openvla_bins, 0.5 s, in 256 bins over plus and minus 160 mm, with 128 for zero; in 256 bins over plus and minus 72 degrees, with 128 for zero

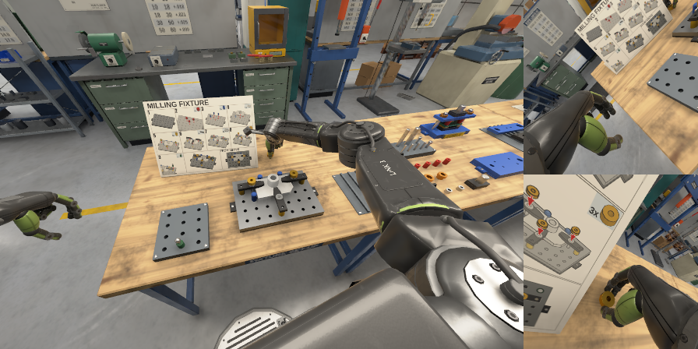R 41 -100 842, 0 69 73, 11 -72 68, 24, tips 15 26 124, 24 66 126, 6 65 125, -10 40 62, -21 39 56. L -488 124 445, 0 70 72, -4 72 -70, 39, tips 15 -20 124, 24 -74 125, 6 -74 125, -10 -40 66, -21 -39 59. Base. Head -23 46. Camera 569, 0 -69 -72

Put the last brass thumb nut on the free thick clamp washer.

137 123 65 128 88 86 26 128 128 128 128 128 128 128 127 128 128 128 125 128 129 126 128 128 128 128 128 128 105 128 128 128 128 128 128 128 128 128 128 128 128 128 128 128 128 128 128 128 128
